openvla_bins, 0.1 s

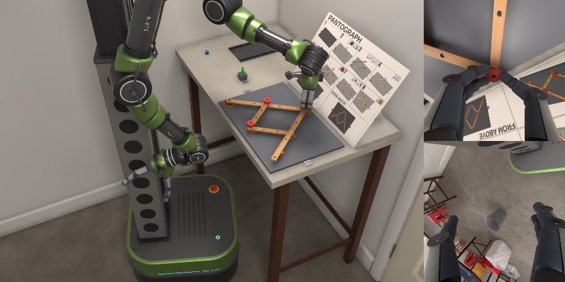R -219 162 1518, -48 72 49, 87 36 33, 126, tips 0 -75 146, 12 74 147, -12 74 147. L 335 -134 1601, 3 73 68, 24 -67 71, 16, tips 0 18 145, 12 -16 146, -12 -15 146. Base. Camera 1869, -4 -73 -69

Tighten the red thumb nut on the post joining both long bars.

128 128 128 128 128 128 255 128 128 128 128 128 128 128 128 128 128 128 128 129 159 156 2 128 128 128 128 128 128 128 128 128 128 128 128
